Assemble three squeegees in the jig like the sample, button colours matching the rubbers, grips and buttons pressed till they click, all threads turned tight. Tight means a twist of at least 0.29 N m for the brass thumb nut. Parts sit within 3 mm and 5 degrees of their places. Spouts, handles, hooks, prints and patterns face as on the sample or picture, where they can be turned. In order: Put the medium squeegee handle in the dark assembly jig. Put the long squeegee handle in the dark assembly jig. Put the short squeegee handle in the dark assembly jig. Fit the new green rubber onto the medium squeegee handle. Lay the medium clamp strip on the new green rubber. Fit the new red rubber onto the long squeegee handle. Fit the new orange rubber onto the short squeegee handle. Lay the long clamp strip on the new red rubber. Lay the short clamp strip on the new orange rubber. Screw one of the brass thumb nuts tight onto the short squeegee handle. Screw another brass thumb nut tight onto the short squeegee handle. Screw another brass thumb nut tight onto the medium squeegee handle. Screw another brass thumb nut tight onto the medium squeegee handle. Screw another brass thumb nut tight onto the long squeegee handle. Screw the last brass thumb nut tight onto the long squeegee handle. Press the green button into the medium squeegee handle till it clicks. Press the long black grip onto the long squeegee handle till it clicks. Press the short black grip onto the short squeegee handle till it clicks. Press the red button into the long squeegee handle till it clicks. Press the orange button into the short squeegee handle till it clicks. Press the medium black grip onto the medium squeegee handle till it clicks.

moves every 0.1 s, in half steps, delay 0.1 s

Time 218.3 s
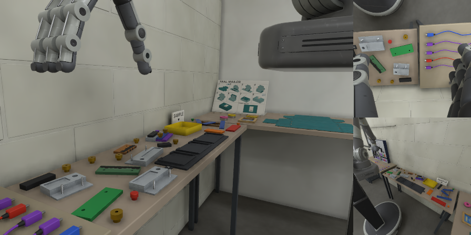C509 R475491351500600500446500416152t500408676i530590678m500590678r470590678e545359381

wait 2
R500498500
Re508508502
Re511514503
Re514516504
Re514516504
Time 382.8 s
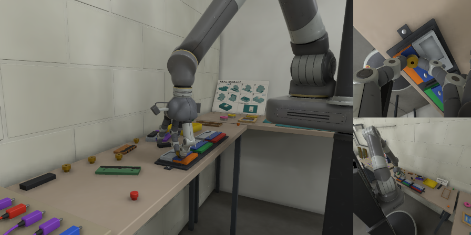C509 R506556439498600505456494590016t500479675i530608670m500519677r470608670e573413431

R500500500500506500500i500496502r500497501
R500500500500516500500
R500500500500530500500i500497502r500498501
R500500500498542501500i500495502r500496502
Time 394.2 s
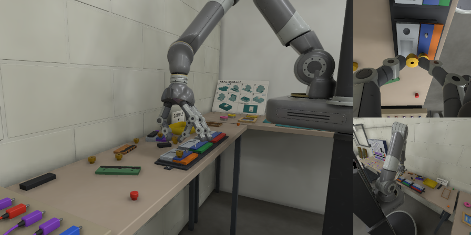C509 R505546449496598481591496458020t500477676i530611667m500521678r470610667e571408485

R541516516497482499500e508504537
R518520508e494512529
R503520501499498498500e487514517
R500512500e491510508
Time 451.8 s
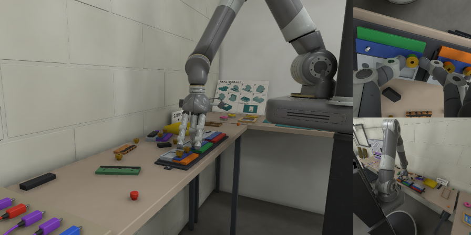C509 R521556468498600495474495404020t500477676i530615665m500521678r470614666e575403473

R499498498500608500500
R499498498500606500500e503498452
R499500498500606500500
R499500498500606500500
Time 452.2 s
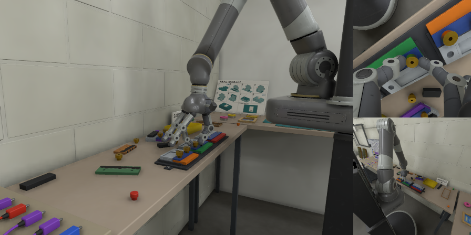C509 R521556468495600497411495455020t500477676i530611668m500521678r470613667e576403464

R499500498500608500500t500503499
R499500498500610500500
R499500498502610499500
R499500498502610499500
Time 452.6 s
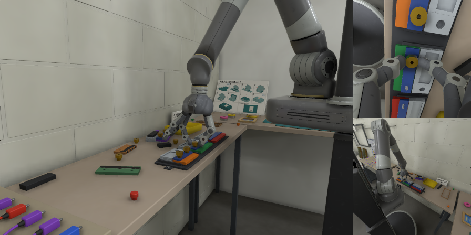C509 R521556468495600502412495546021t500477676i530611668m500521678r470613667e576404454

R497500499500612500500e499516438
R498500501500612500500
R497498499502610499500
R498500501502610499500
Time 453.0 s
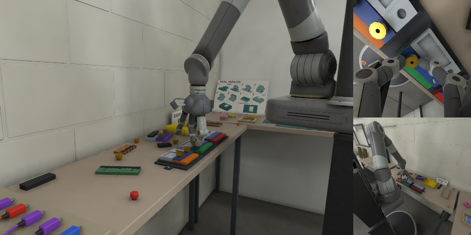C509 R521556468499600505477495597021t500477676i530611668m500521678r470613667e576407441

R498500501501612502500
R498500501501612502500
R501500502500612500500
R501500502499612498500
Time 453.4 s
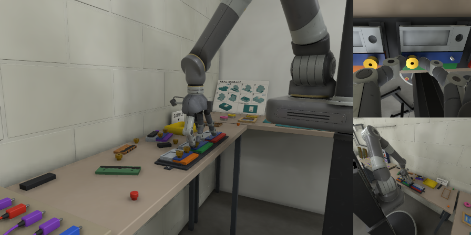C509 R521556468503600504559495580020t500477676i530611668m500521678r470613667e574413429

R501502502500610500500e489544441
R501502502502610499500
R500500500500610500500
R500500500500612500500
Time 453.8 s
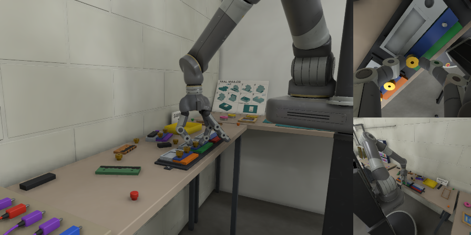C509 R521556468505600501600495508020t500478676i530611668m500521678r470613667e572422416

R501500502500596500500
R501500502500572500500
R501502502500542500500
R501500502499516498500
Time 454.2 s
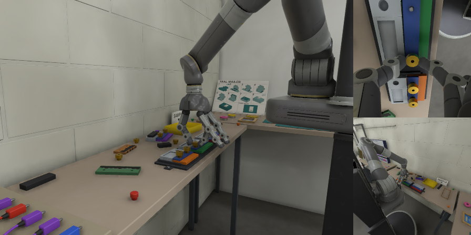C509 R521556468504600497584495445020t500478676i530611668m500521678r470613667e571431408

hold
hold
R500500500500496500500m500497499r500503498
R500500500501488502500t500501500m500499500r500501499
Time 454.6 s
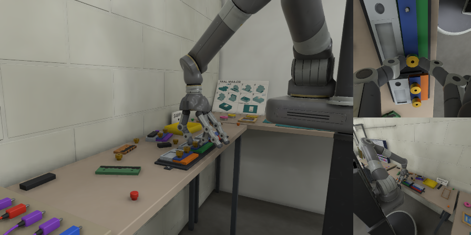C509 R521556468505600497582494443020t500478676i530611668m500521678r470613667e571432407

R501500502500470500500t500499500m500501500r500499500
R503500501500452500500t500497500m500502500r500499501
R500500500500432500500t500496500m500504500r500498502
R500500500500416500500t500496500m500504500r500497502
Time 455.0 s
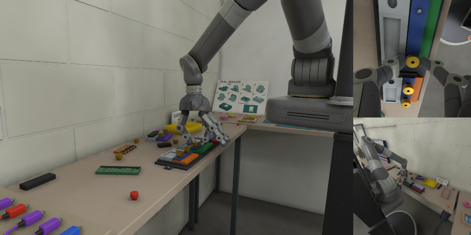C509 R521556468505600498595495468024t500476676i530611668m500523678r470613666e571429410

R500500500500410500500t500497500i500502499m500503500r500501499
R500500500500410500500t500497500i500507495r500507494
R500500500500410500500i500510492r500507495
R500500500500410500500i500509492r500513490
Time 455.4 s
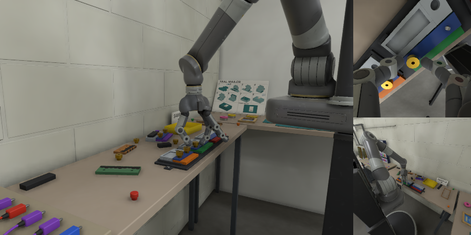C509 R521556468505600502593495536031t500472676i530615665m500527678r470611668e572421418

R501498502500410500500i500507494
R502498499500412500500r500506495
R502500499500426500500i500503498r500505495
R500500500500444500500
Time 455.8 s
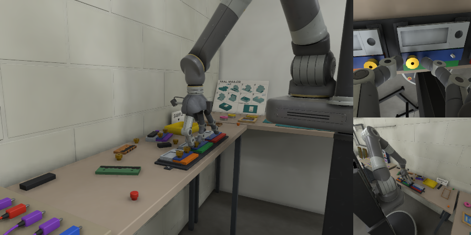C509 R521556468503600505550495587032t500471676i530624658m500527678r470620661e574414428

R500500500500462500500
R501500502500478500500r500502498
R500498500500490500500
R500498500
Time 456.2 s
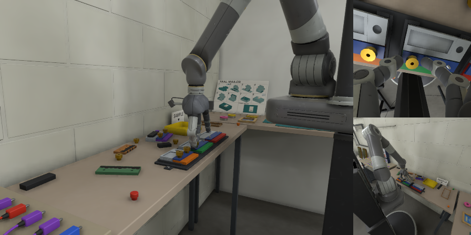C509 R521556468501600505525495597032t500471676i530625657m500527678r470624657e575411432

hold
hold
R503502501500498500500
R505502501
hold
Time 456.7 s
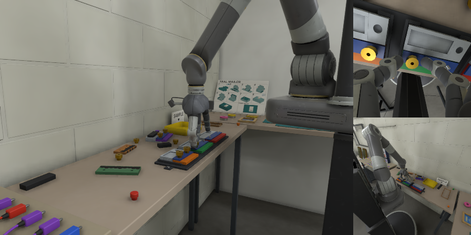C509 R521556468501600505525494597032t500471676i530625657m500527678r470624657e575411433

hold
hold
Rt500508500m500491500
Rt500503499m500495498
Rt500512496i500497502m500482493r500497503
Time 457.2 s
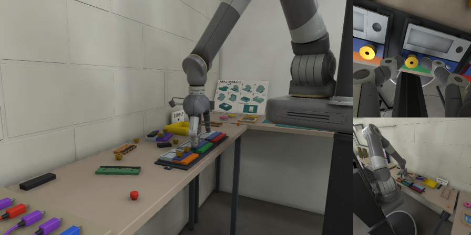C509 R521556468501600505524494597029t500473676i530625657m500525678r470624657e575411433

Rt500499500i500500499m500499500r500501500
Rt500510497i500499501m500485495r500497503
Rt500520492i500494505m500470487r500493506
Rt500529487m500460478
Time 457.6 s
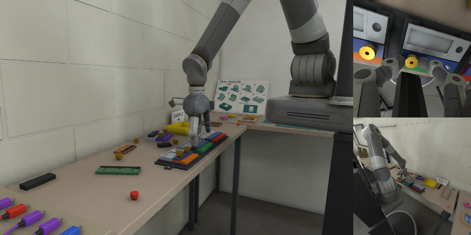C509 R521556468501600505524494597020t500476675i530624658m500519677r470623659e575411433

Ri500492506r500492506
Ri500492506r500492506
Rt500525489i500492505m500463481r500492506
Rt500520492i500492505m500471486r500492505
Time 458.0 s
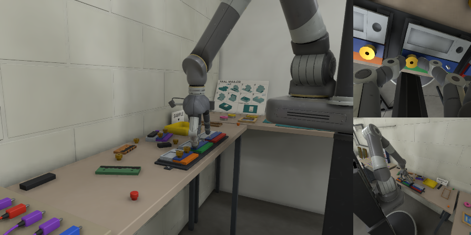C509 R521556468501600505524494597018t500477675i530613666m500519677r470613666e575411433

Rt500514495i500492505m500479491r500492505
Rt500512496i500492505m500482493r500492505
R502498499500504500500i500492505r500492504
R502500499500510500500i500491504r500495503
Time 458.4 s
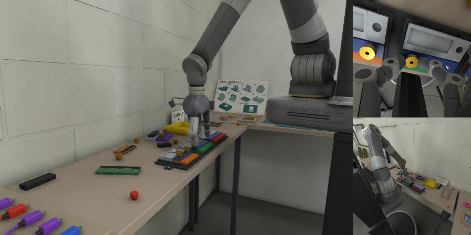C509 R521556468501600505524494597019t500477675i530603672m500519677r470603673e575411433

R502500499500522500500
R501500502500536500500i500496502r500497501
R501500502500550500500i500498501r500499500
R500500500500564500500e496522465
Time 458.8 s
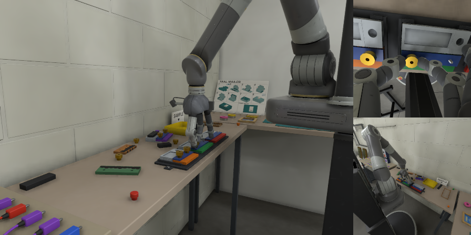C509 R522556468502600505544494590019t500477675i530596676m500519677r470598675e575412430

R500500500500562500500r500498501
R501498502500546500500t500514495m500481492r500497501
R501500502500530500500m500480492
R501500502500520500500t500517493m500476489
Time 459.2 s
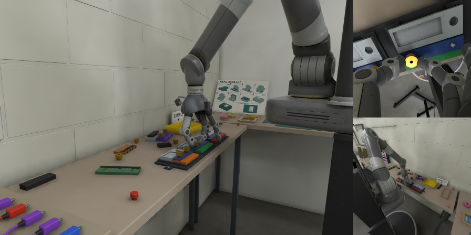C509 R522556468504600503576495565018t500477675i530595676m500518677r470596676e574416424

R501500502500512500500t500520492m500472487r500499500
Rt500523490m500469484
R501498502500502500500t500526489m500465482
Rt500528487m500463479
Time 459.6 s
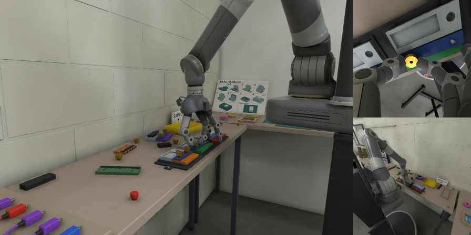C509 R522556468504600503580495559017t500477675i530595676m500517677r470594676e574417423

hold
R501500502500504500500
R501500502500512500500
R501498502500524500500
R501498502500536500500
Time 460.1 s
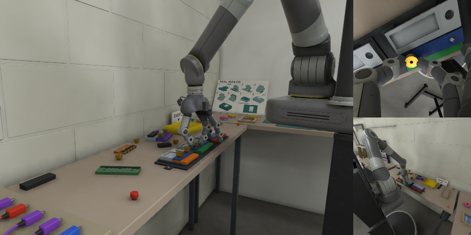C509 R522556468505600503583495556016t500478675i530594676m500517677r470594676e573417423

R501500502500550500500
R501500502500562500500
R501498502500568500500
R502498503500570500500
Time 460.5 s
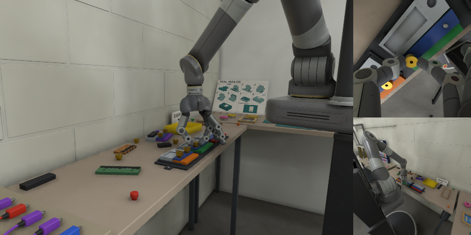C509 R522556468505600500598495517016t500478675i530595676m500517677r470594676e573421418

R502500503500562500500
R501500502500546500500
R501500502502532499500
R503498501500524500500e499516482
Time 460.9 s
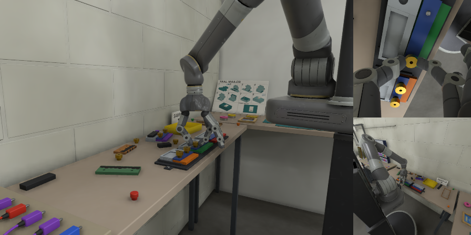C509 R521556468505600498597495478016t500478675i530594676m500517677r470594676e572426413

R504498502500516500500
R504500502
hold
hold
R504500502500516500500
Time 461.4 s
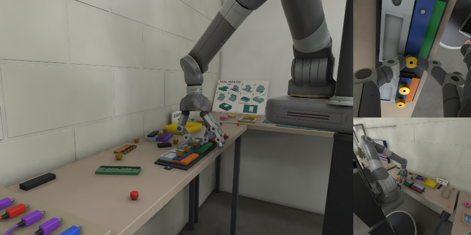C509 R521556468505600498595495470016t500478675i530594676m500517677r470594676e571428410

R504500502500530500500
R504500502500534500500
R503500501500534500500
R503498501500522500500
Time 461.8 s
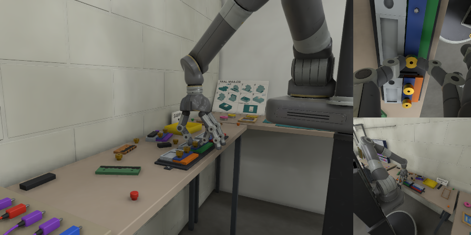C509 R521556468504600498590495456016t500478675i530594676m500517677r470594676e571430409

hold
hold
Rt500521491m500471486
Rt500507497m500489496
Rt500499500m500501500
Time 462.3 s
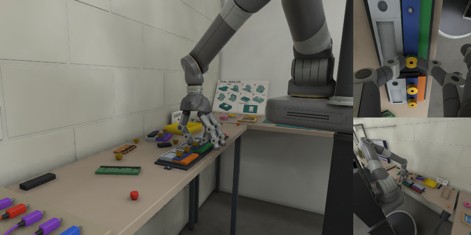C509 R521556468504600497586495449017t500477675i530594676m500518677r470594676e571431408

Rt500498500m500502500
Rt500498500m500503500
R503500501t500497500m500503500
hold
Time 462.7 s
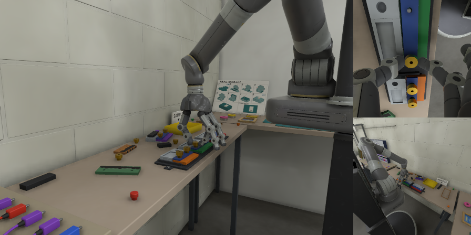C509 R522556468504600497585495448023t500474675i530594676m500521677r470594676e571431408

hold
Ri500504498m500502500r500504498
Ri500516492m500503500r500515492
Ri500517491r500517491
Ri500516490r500520487
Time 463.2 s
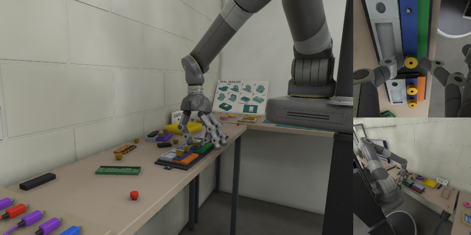C509 R522556468504600497585495448028t500472675i530597675m500523677r470596675e571431408

Rt500499501i500514490m500502501r500516489
R500498500t500498501i500512490m500503501r500511492
R500488500i500509493r500507495
R497478499r500503497
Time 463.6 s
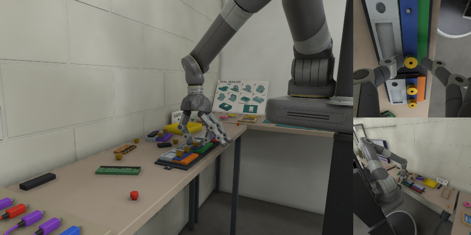C509 R522556468504600497585495448031t500472676i530618662m500526678r470620661e571431408

R486472496500490500500t500499500i500505496r500502498
R471472494500474500500
R450480485500456500500i500502498
R433490481501442502500
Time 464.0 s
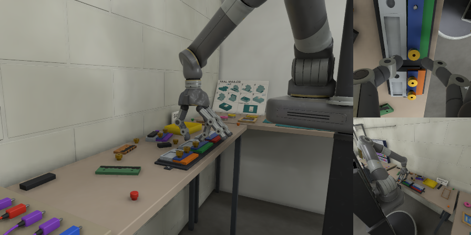C509 R519550467504600498589495456034t500470676i530624658m500528678r470624657e573428409

R417496476499428503500
R406500473499418503500
R401500472499414503500
R400500470501414502500
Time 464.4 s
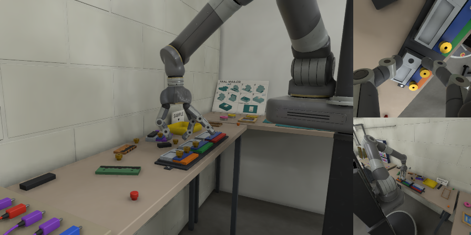C509 R501549462504600500600496508034t500470676i530625657m500528678r470624657e567427415

R401500472501414502500
R403502472499414503500
R401500472499414503500
R402500471501416502500
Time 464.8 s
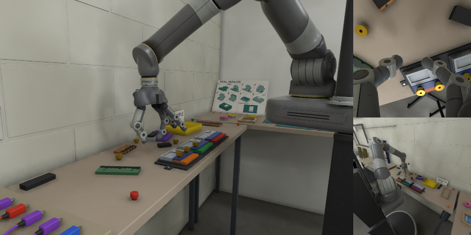C509 R479549456503600503573496568034t500470676i530625657m500528678r470624657e557432423

R412504475500424500500
R425510478500434500500
R443520484500450500500
R461528488501466502500
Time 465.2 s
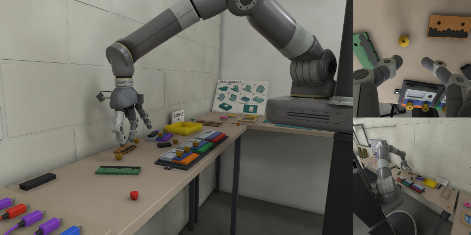C509 R459550451502600505522495597034t500470676i530625657m500528678r470624657e546441430

R483532494499484503500
R497528499498496501500
hold
R500504500
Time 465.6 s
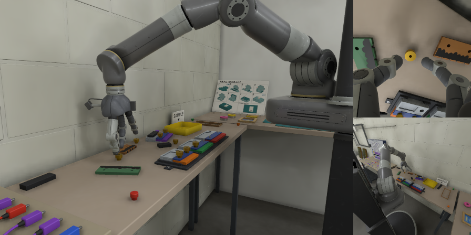C509 R454556449501600505506495600034t500470676i530625657m500528678r470624657e542447432

hold
hold
R502512499
R503522498500498500500
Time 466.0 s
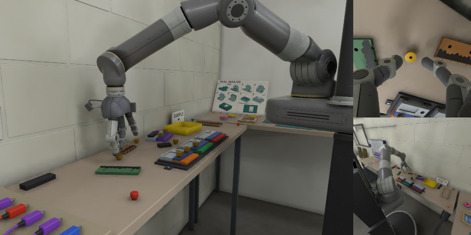C509 R454557449501600505506495600034t500470676i530625657m500528678r470624657e542447432

R503526498
R503522501
R501514502
R500504500
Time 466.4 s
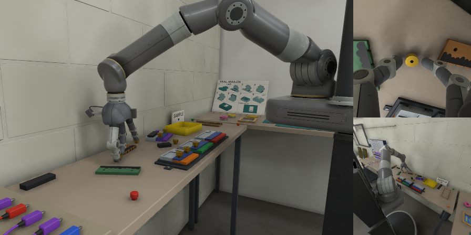C509 R454562449501600505505495600034t500470676i530625657m500528678r470624657e541449432

hold
hold
Rt500505500m500495500
Rt500506500m500494500
Rm500494500
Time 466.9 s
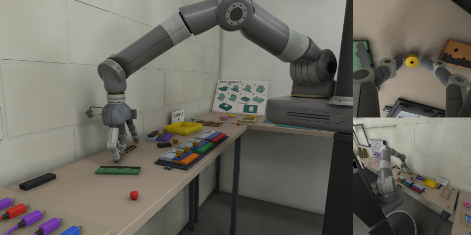C509 R454562448501600505505495600030t500472676i530625657m500526678r470624657e541449432

Rt500506500m500494500
Rt500503499i500499501m500496499r500499501
Rt500503499i500495504m500495498r500494505
Rt500504499i500493506m500494498r500493506
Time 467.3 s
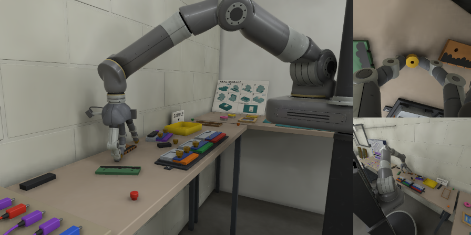C509 R454562448501600505505495600021t500477676i530624657m500521678r470624657e541449432

Ri500493506r500492506
R500498500i500492506r500492506
R500486500i500495504
R501472502e510488494
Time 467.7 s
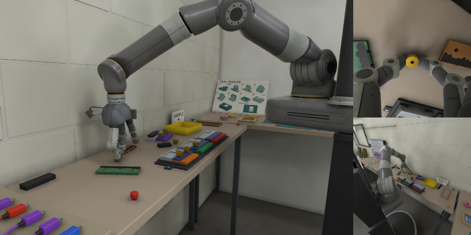C509 R454562448501600505505495600020t500477676i530615665m500521678r470614665e541449432

R506450503500494500500i500497502r500497502
R512434505500484500500i500498501
R522438510499464498500
R533456518500446496500i500499501
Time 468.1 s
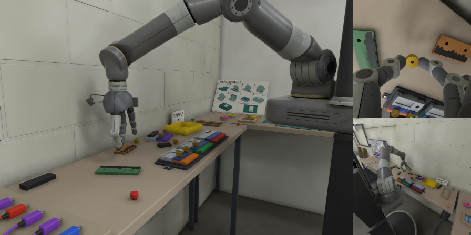C509 R456550449500600505496495600020t500477676i530612667m500521678r470611667e544443432

R542476522499432494500
R549492525499422494500
R553498527497418495500
R553498527497418495500i500501499
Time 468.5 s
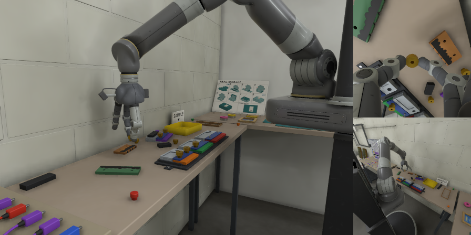C509 R466546454501600504444497583020t500477676i530611668m500521678r470611667e550431438

R553498527497418495500
R554498526497416495500
R553498527497416495500i500499500
R553498527498418497500e524468537
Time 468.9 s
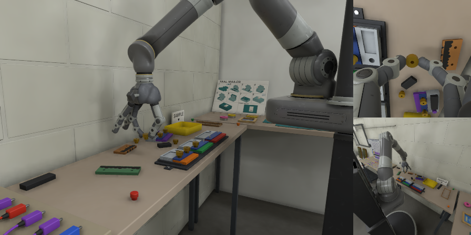C509 R477546460502600503405501533020t500477676i530612667m500521678r470611667e555421448

R552500526496418498500e525470536
R553500525495418496500
R553498527497418495500
R552498530496418498500
